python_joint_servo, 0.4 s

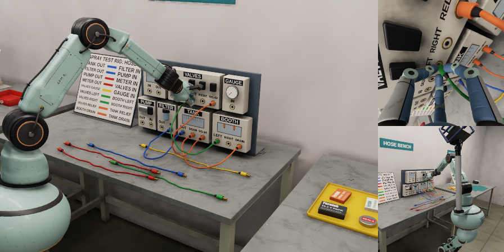R joints 22 27 94 -82 -27 -98, 680 -171 235, 83 11 -55, -56 18 -81, 14, tips 0 -15 147, 15 6 145, -14 3 145. Torso joints 256. Base. Camera -788 -1092 748, 79 50 -35, 53 -85 1
arm.servo_j([0.390, 0.478, 1.637, -1.439, -0.468, -1.712])
arm.gripper.move(0.014)
arm.move_thumb(0.000, -0.015, 0.147)
arm.move_index(0.015, 0.006, 0.145)
arm.move_middle(-0.014, 0.003, 0.145)
torso.move(0.256)
base.move(0.000, 0.000, 0.000)

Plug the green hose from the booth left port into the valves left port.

arm.servo_j([0.394, 0.465, 1.655, -1.479, -0.462, -1.679])
arm.gripper.move(0.013)
arm.move_thumb(0.000, -0.014, 0.147)
arm.move_index(0.013, 0.005, 0.145)
arm.move_middle(-0.013, 0.004, 0.145)
